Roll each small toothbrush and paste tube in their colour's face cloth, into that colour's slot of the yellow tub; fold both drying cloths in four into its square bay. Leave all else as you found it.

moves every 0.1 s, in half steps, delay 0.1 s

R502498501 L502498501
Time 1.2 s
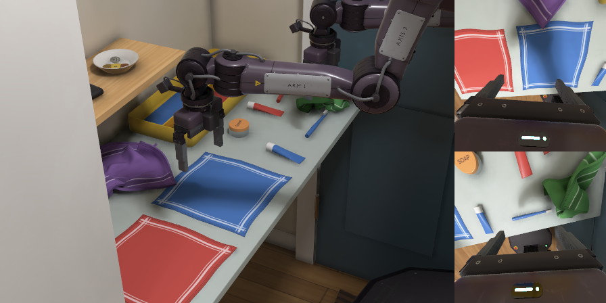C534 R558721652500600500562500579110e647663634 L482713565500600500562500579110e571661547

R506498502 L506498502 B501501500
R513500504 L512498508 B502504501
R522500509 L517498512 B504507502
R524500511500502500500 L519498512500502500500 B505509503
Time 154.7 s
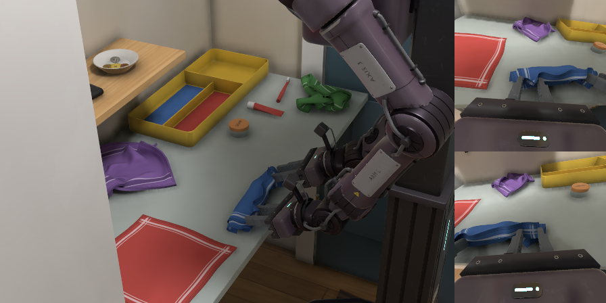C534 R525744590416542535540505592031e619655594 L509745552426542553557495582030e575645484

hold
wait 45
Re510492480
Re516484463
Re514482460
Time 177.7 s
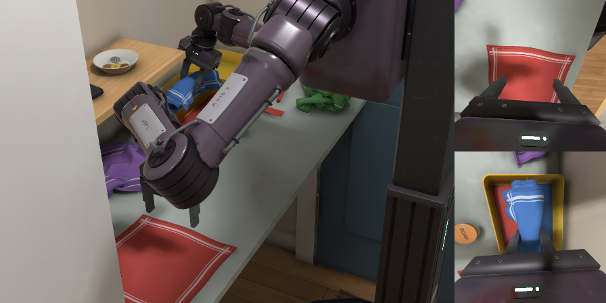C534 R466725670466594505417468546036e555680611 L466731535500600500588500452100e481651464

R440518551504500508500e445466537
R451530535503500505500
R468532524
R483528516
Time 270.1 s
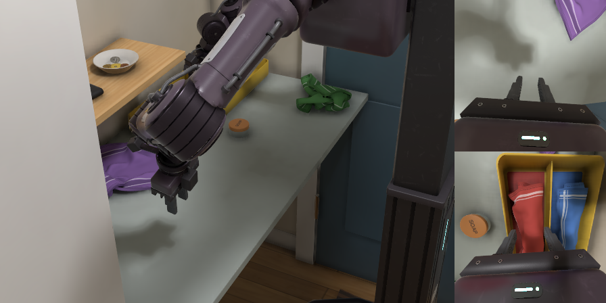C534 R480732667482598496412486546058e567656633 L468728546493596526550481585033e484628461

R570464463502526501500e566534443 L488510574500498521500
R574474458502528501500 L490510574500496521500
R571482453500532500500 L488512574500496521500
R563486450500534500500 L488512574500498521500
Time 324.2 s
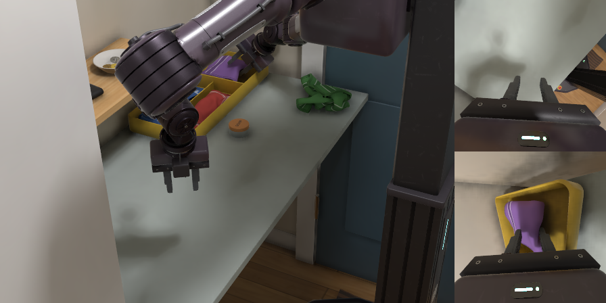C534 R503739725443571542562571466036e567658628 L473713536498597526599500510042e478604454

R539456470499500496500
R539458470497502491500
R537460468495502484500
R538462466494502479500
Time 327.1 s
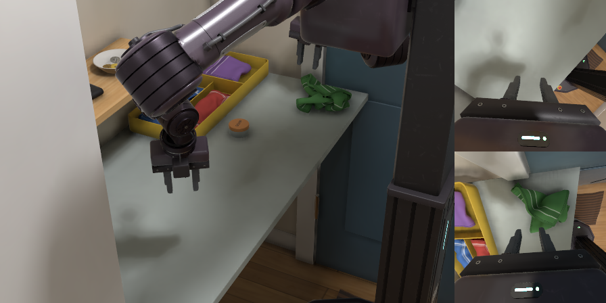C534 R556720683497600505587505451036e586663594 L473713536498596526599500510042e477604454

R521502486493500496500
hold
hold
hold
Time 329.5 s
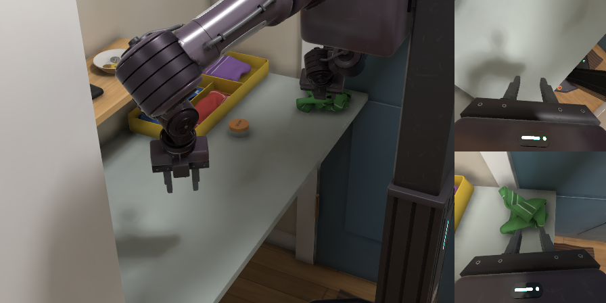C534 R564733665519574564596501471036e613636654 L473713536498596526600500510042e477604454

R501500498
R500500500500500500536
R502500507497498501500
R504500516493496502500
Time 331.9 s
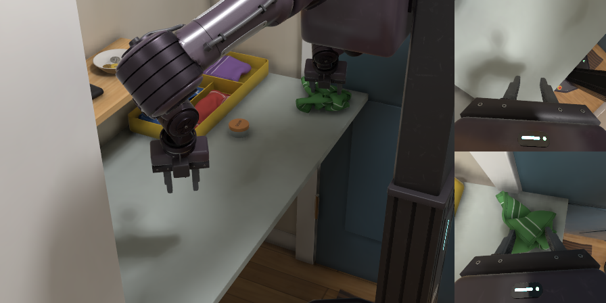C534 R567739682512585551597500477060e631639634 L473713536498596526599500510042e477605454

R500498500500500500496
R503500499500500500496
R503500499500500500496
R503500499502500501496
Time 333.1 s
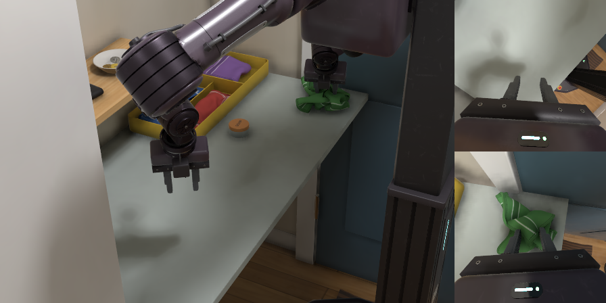C534 R567739682512585552597500477036e631639635 L473713536498596526600500510042e477605454

R502498501500500500496
R502500501500500500496
R503500499500500500496
R501498498499500502496
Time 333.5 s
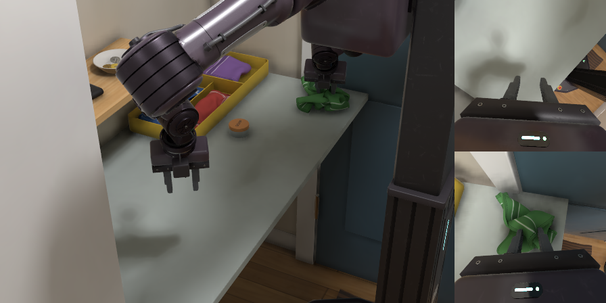C534 R567739682512585552597500477029e631639635 L473713536498596526600500510042e477605454

R501498498500500500496
R502500501500500500496
R502500501500500500496
R503500499500500500496
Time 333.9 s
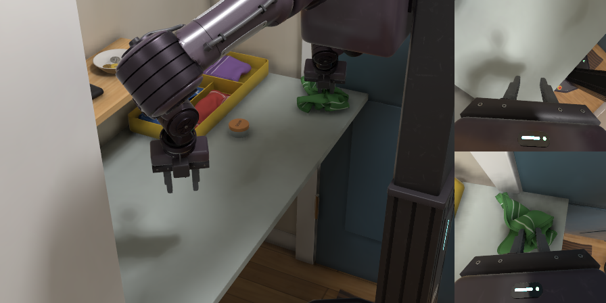C534 R567739682512585552597500477021e631639634 L473713536498596526599500510042e477605454

R501498498500500500496
R500498500500500500496
R502498501500500500496
R503500499500500500496
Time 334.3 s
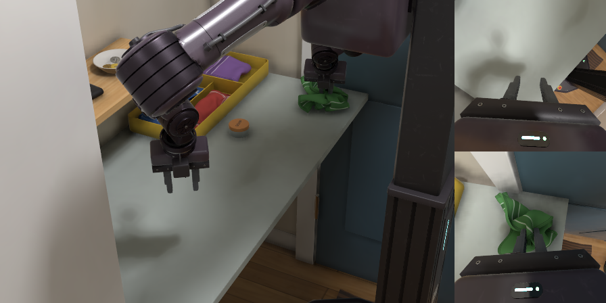C534 R567738682512585552597500477013e631639634 L473713536498596526600500510042e477605454

hold
R501498498502500501497
R500498500
R502500501500500500497
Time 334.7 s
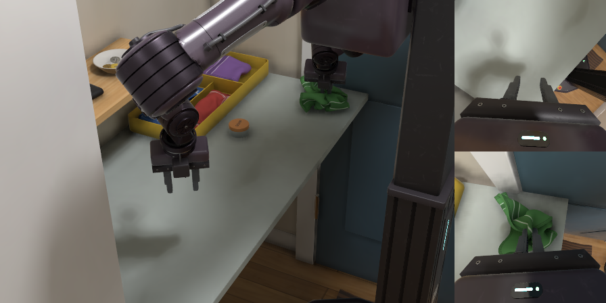C534 R567738682512584552597500477008e631639635 L473713536498596526600500510042e477605454

hold
hold
hold
hold
R501498498500500500506
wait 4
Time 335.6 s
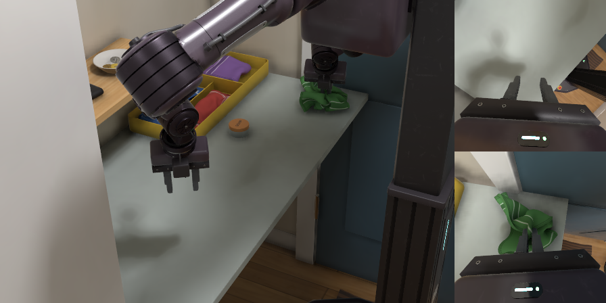C534 R567738682512585552597500477006e631639635 L473713536498596526600500510042e477605454

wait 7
R500484500497498501500
R500468500495498503500
R499458497493496502500e520490481
R497450497491494501500
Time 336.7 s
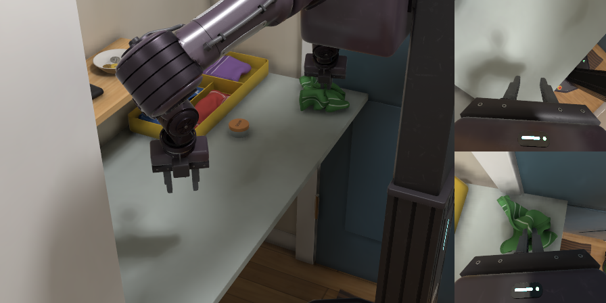C534 R566733682510586549598500479006e634638632 L473713536498596526600500510042e477605454

R493444496491492501500
R492444491491492501500
R490446491491490501500
R488446490492488500500
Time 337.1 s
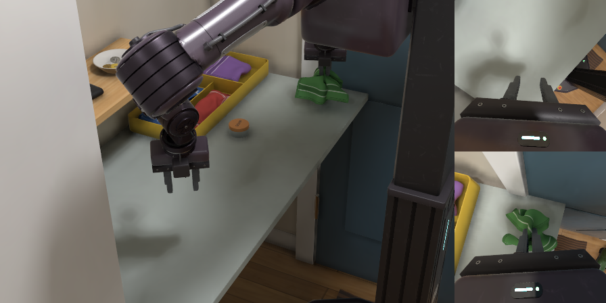C534 R564720680506590543599500486006e637639621 L473713536498597526599500510042e477605454

R487446488492486500500
R487446488491486501500
R487450488491486501500
R489456488492488500500
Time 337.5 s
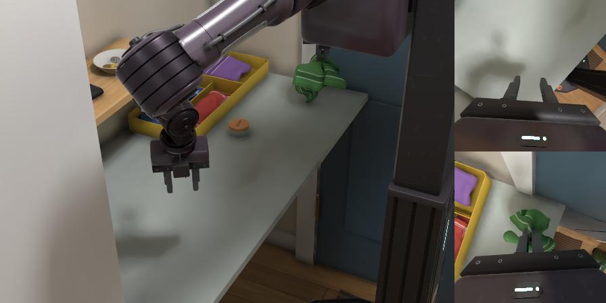C534 R561709678501593538600500496006e630648604 L473713536498597526599500510042e477605454

R492466491494492500500
R495478494496494501500
R499488497498496499500
hold
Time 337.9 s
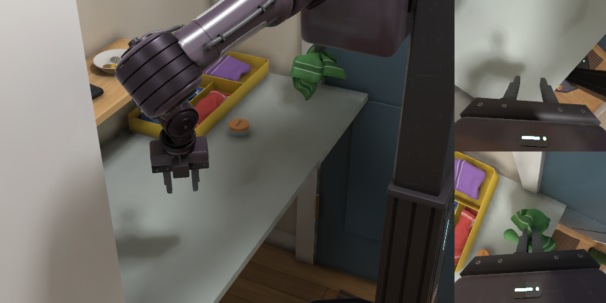C534 R560703676499594535600500501006e618655594 L473713536498596526600500510042e477605454

hold
hold
hold
hold
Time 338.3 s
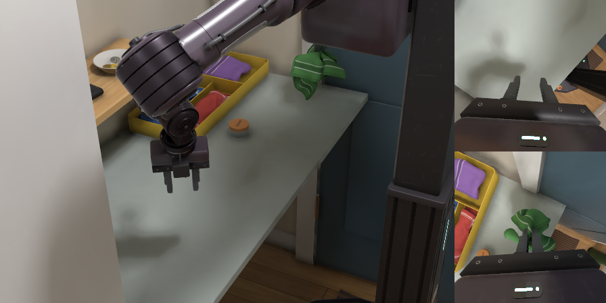C534 R560703676500594535600500501006e619655595 L473713536498596526600500510042e477605454

hold
hold
hold
Re493502483
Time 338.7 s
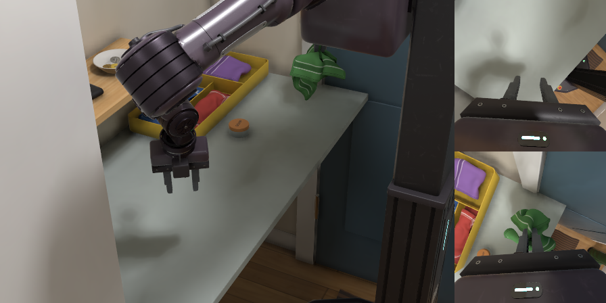C534 R560703676500594535600500501006e619655595 L473713536498596526599500510042e477605454

Re491500474
Re496496478
hold
Re503496490
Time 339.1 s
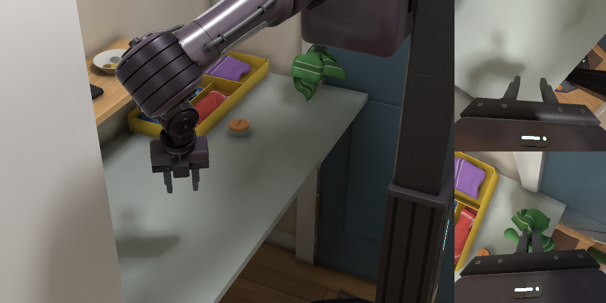C534 R560703676500594534600500501006e617655590 L473713536498596526599500510042e477605454

hold
Re497498491
hold
L503498499500500500494
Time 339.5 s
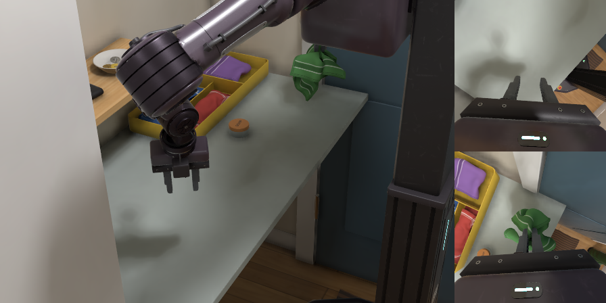C534 R559703676499594534600500501006e616655587 L473713536498596526600500510042e477605454

R495492488500494500500 L503500499
R484484472496486499500 L504502499504500501500
R470474455494480498500e504496493 L506504495506502502500
R461466444494476500500e511492497 L506506494508502500500
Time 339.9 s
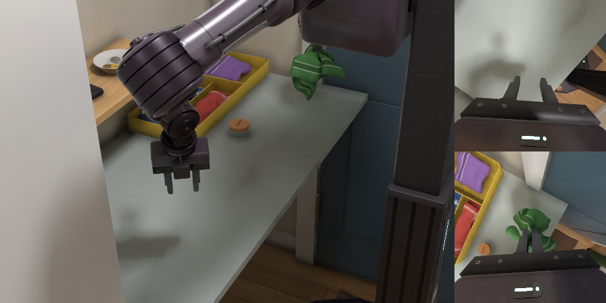C534 R556700671497595532599499510006e618654586 L474713536497596528600500509035e478604453

R457464436494472500500e516492503 L504506493508502500500
R455466434494472498500e515494511 L507506492508502500500
R455470434494474498500e515496519 L508506494508500500500
R455476434494474498500e513498525 L506506495508500500500
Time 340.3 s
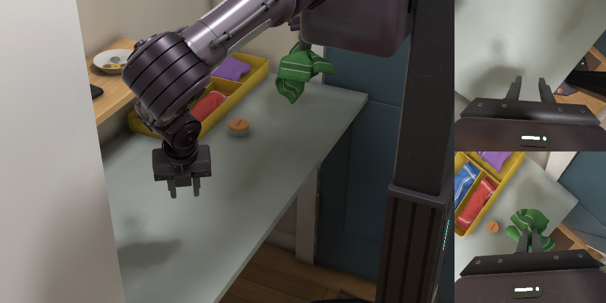C534 R545693656492596527595499530006e622652588 L474715534498594534600499508036e481603450

R454484431494474498500e512500535 L506506495508502500500
R452490431494476498500e511502545 L506506494508502500500
R452494431496478501500 L506506494508502502500
R452496431497478501500 L506506494508502502500
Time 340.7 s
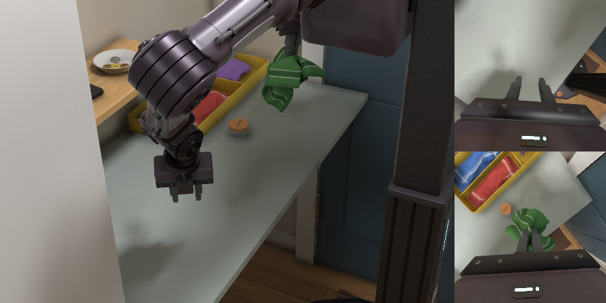C534 R535690641489597522588499547006e626651599 L475717533498592540600500507036e483602449

R453498429498478499500 L506506494508502500500
R455500430496478499500 L506504494508502500500
R452502431496478499500 L508506494508502500500
R453500429498478499500 L509506492508500500500
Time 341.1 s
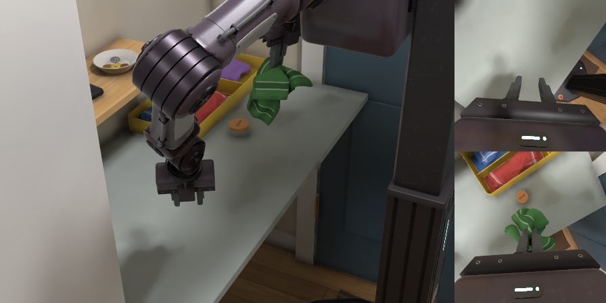C534 R524690625487597519579499561006e620654612 L476718531498589546600499505036e484602447

R452498431498478499500 L506506494508500500500
R452500431496478499500 L506506494508502500500
R449502434496480499500 L508506494508502500500
R444502437497480501500 L506504494508502500500
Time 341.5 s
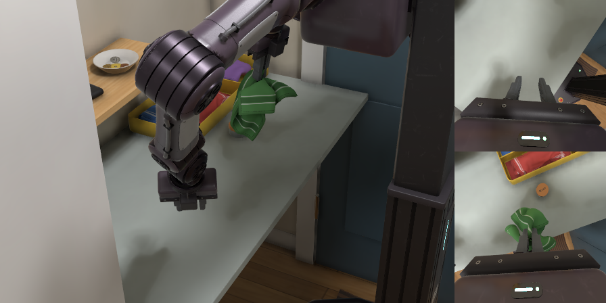C534 R513690609485598515568499573006e607659615 L477720530498586551600499504036e485601447

R440504444497482501500 L506506494508502502500
R436506449498482499500 L508506494508502500500
R433506454498484499500 L508504496508502500500
R431506460499484502500 L506506494508502500500
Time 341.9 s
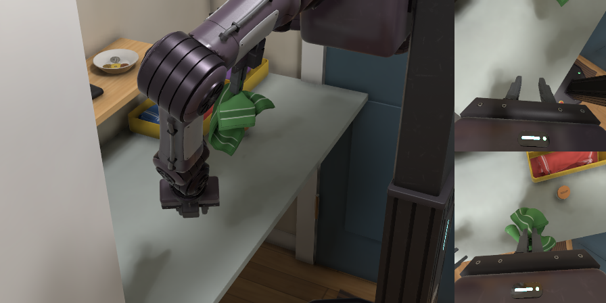C534 R498692598484598513558499581006e591663613 L478721528499583556600500503036e486602446

R433508465499486502500 L508506494508502500500
R440508469499488502500 L508504496508502502500
R451504476499490502500 L505502497506500502500
R465502483499492502500 L507502498504500499500
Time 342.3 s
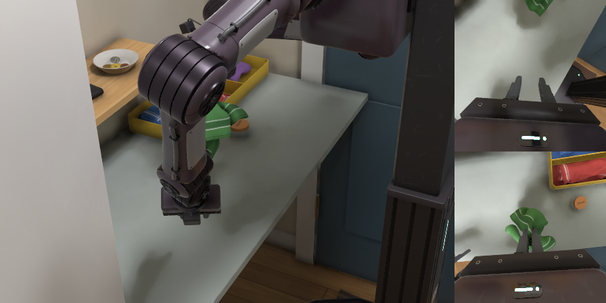C534 R484694591482598511550499586006e577663610 L479723527499579561600500502036e486602446

R482502490
hold
R502498501
hold
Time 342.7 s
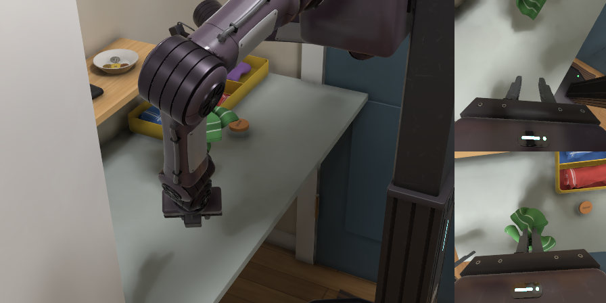C534 R481694589482598511549500587006e575663610 L480723527499579562600500501036e486603446

hold
hold
hold
hold
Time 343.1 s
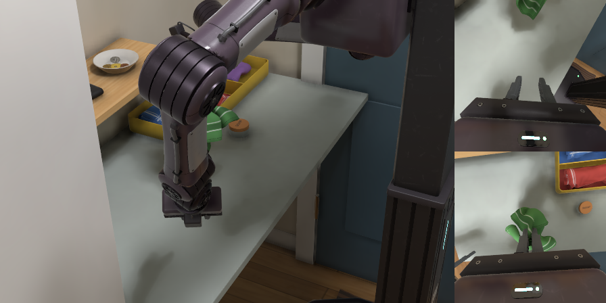C534 R481694589482598511549500587006e575663610 L479723527499579562600500501036e486603446

hold
hold
hold
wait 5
R496510505499500497500
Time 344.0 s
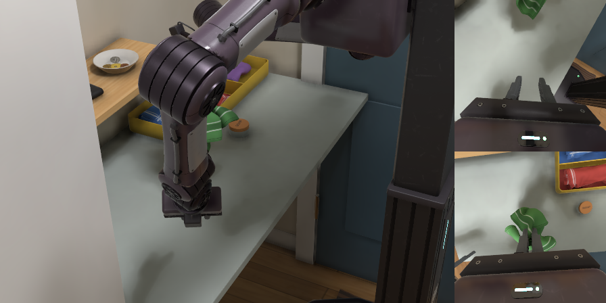C534 R481694589482598511549500587006e575663610 L479723527499579562600500501036e486603446

R489522509
R484532510499498497500
R486538510497498497500
R499542504
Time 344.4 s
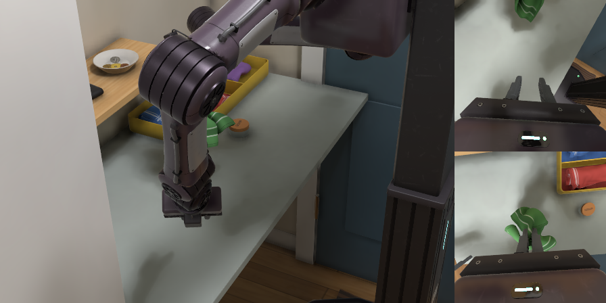C534 R478701591485598509548500587006e573663609 L479723527499579562600500501036e486603446

R512544495498500499500
R524544489
R529540486499500497500
R532538485
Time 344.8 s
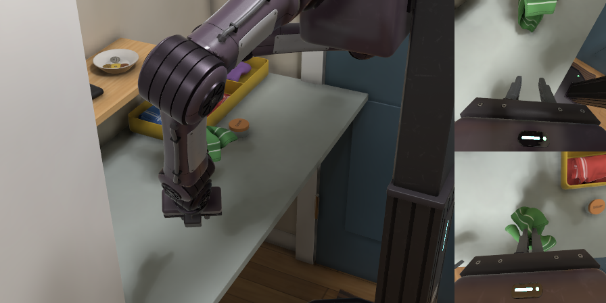C534 R482711589486599508549500587006e576663610 L479723527499579562600500501036e486603446

R532538485
R532538485
R532538485498500499500
R532538485499500497500
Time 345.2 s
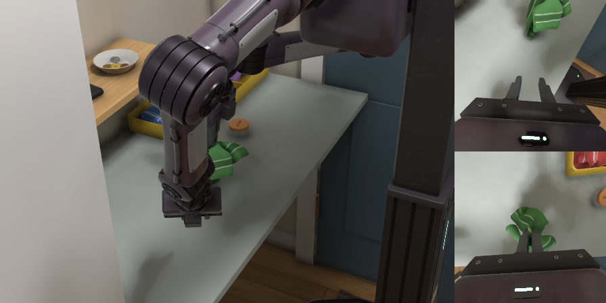C534 R488720586487599508549500587006e581663613 L479723527499579562600500501036e486603446

R528538484
R523542488
R519546493498500499500
R514548496
